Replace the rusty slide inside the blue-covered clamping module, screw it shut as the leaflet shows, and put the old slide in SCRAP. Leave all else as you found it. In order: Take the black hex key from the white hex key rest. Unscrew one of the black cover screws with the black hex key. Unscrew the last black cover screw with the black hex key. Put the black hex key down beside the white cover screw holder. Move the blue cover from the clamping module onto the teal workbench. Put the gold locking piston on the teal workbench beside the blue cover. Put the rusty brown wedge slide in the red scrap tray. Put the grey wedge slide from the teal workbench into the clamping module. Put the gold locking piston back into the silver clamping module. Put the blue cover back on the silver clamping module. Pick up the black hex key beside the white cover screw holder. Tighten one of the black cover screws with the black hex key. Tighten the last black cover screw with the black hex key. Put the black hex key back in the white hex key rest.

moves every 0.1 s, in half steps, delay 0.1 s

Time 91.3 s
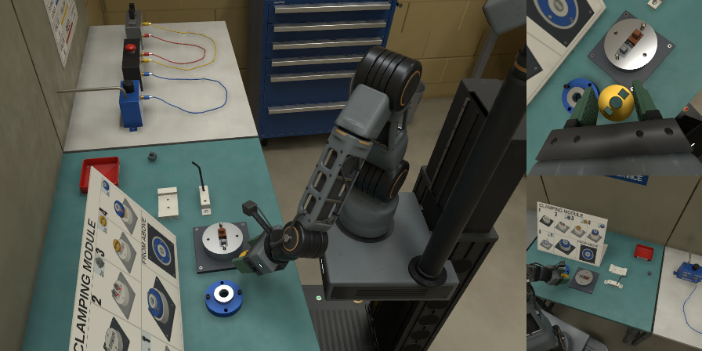C543 R501707401443575534551500586055e561604425

R544550449
R522544473
R507534490
R500522498
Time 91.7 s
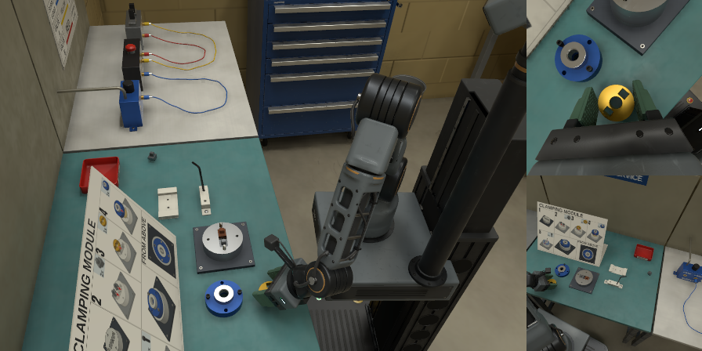C543 R511717389443575534551500586055e560609412

R500514500
hold
hold
R500500502
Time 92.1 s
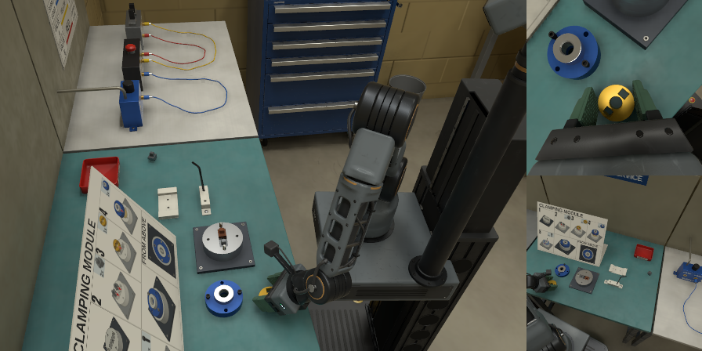C543 R511721389443575534551500586055e559610410

hold
R500500500500500500514
R500500500500500502511
hold
hold
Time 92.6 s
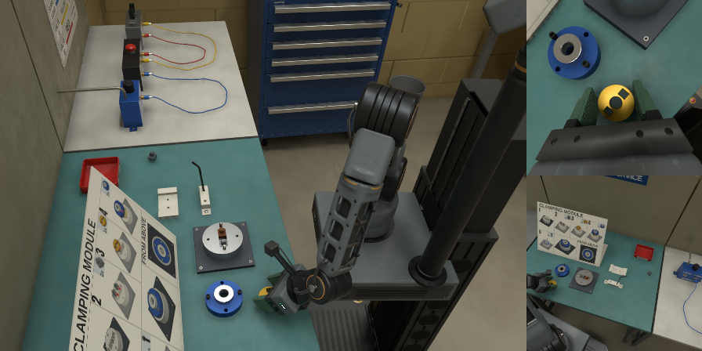C543 R511721389442575533551500586055e559610410

hold
hold
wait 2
R500482500
R496464506500504498474
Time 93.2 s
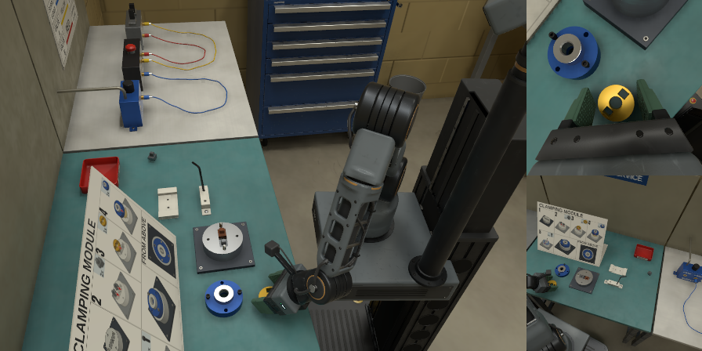C543 R511721389442575534551500586066e559610410

R475448538498522496500
R451440571496542494500
R437446594498554496500
R433458604502560498500
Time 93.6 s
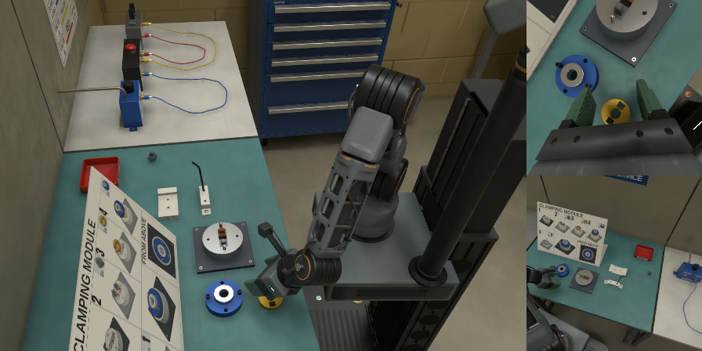C543 R506711397451577541564500577061e559606419

R428470607508564503500
R429476605512564505500
R440486592512554507500
R453496575512542507500
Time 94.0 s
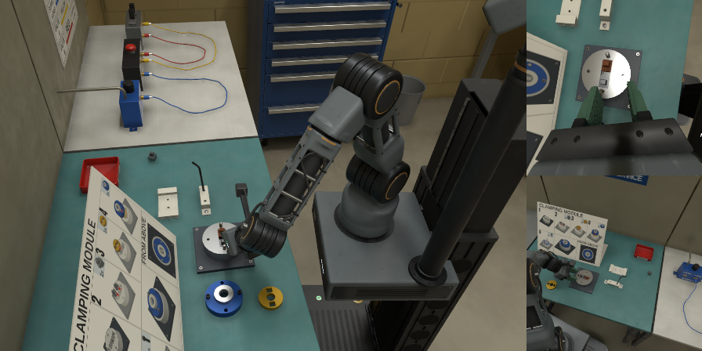C543 R491704419474575561591498542040e551606425

R468506550510528505500
R480512529508516505500
R489510513504508502500
R496506504
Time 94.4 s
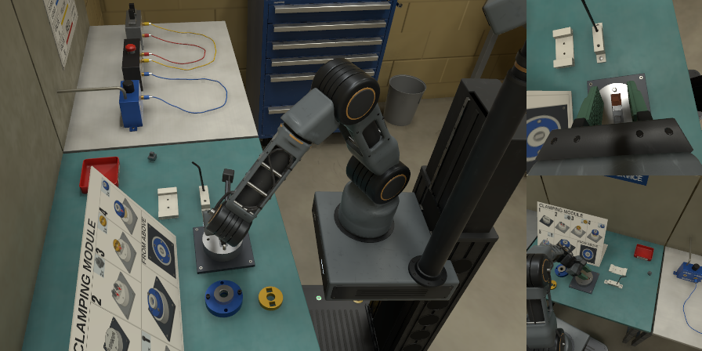C543 R483704431486570570598499520040e542610426

hold
R500502500
hold
hold
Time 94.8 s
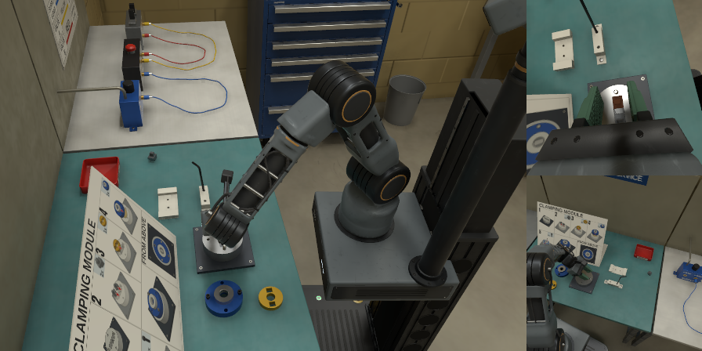C543 R483705431487570570598499518040e541611426

R500518500500502502482
R500534500
R500532500
R500518500
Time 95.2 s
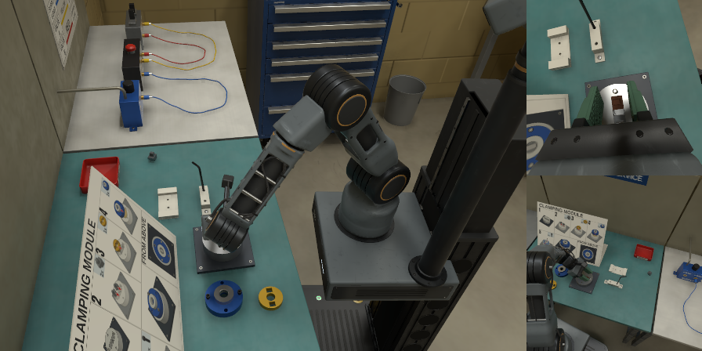C543 R483710431487570571598500517040e539612424

hold
R500502500
R500500500500500500479
hold
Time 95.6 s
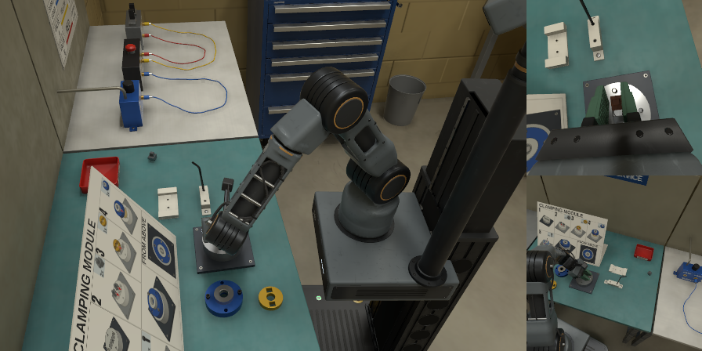C543 R483711431487570570598500518018e538613424

hold
hold
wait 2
R500492500
R500482500
